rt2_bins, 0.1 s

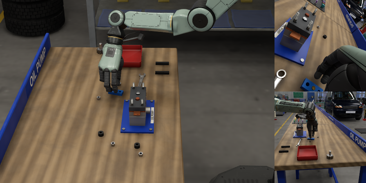R 657 -41 859, 0 0 -100, 26 97 0, 29, tips 20 32 149, 31 80 150, 9 80 150, -13 49 77. Base. Camera 471 1494 1859, 5 -83 -56, -100 -5 -2

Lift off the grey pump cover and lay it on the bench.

0 128 128 128 128 128 128 189 128 128 128 128 128 128 128 128 128 128 127 129 128 128 128
